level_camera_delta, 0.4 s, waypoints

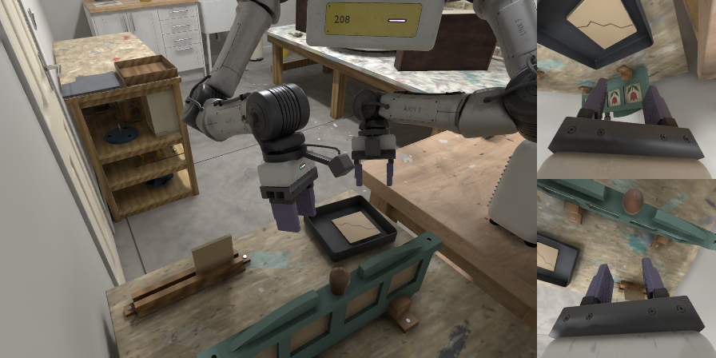R 37 378 419, 17 94 -30, -53 -17 -83, 46. L 235 471 640, 0 82 -57, 94 -20 -29, 56. Base. Camera 1443, -1 58 81, 100 2 0

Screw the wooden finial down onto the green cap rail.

done
